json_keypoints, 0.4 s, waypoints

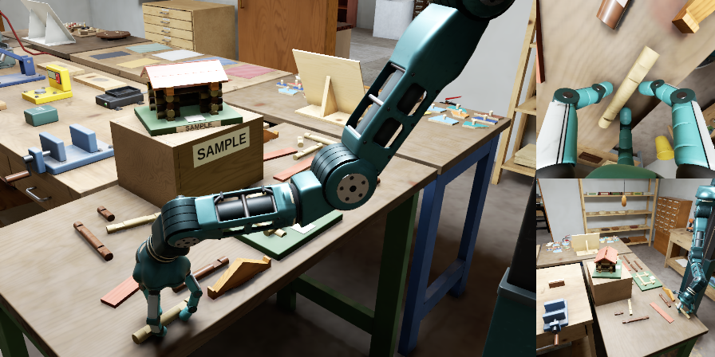R 431 323 17, 0 0 -100, -100 6 0, 42, tips 0 -29 152, 26 15 152, -25 15 152. Base. Camera -136 782 648, 53 -72 -44, -80 -60 1
{"arm": {"points": [431.9, 323.0, 136.9, 462.5, 321.1, 16.8, 400.3, 324.9, 17.0], "thumb": [0.0, -29.2, 152.4], "index": [25.8, 14.9, 152.1], "middle": [-25.5, 14.7, 152.4]}, "base": [0.0, 0.0, 0.000]}

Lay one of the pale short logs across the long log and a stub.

{"arm": {"points": [432.0, 322.3, 136.0, 448.3, 321.4, 15.9, 414.8, 323.8, 16.1], "thumb": [0.0, -18.9, 150.6], "index": [15.8, 9.0, 150.4], "middle": [-14.5, 8.8, 149.7]}, "base": [0.1, 0.0, 0.001]}
